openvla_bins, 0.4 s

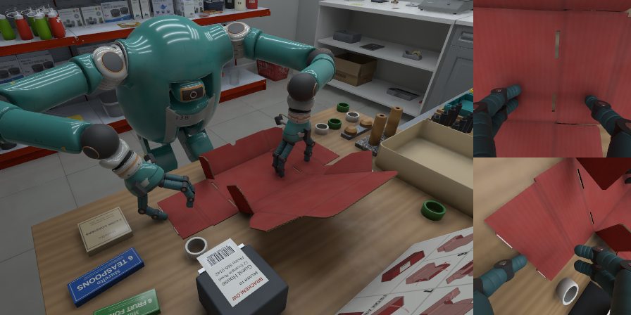R -140 123 704, 57 66 49, 82 -50 -28, 63, tips 0 -43 138, 12 37 138, -12 37 138. L 169 18 867, 2 83 56, 82 -34 47, 93, tips 0 56 145, 12 -52 146, -12 -57 147. Base. Camera 1335, -2 -82 -58

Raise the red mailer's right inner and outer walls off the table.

128 120 122 128 128 128 97 128 130 127 128 128 128 128 128 128 128 128 128 128 128 128 187 128 128 128 128 128 128 128 128 128 128 128 128
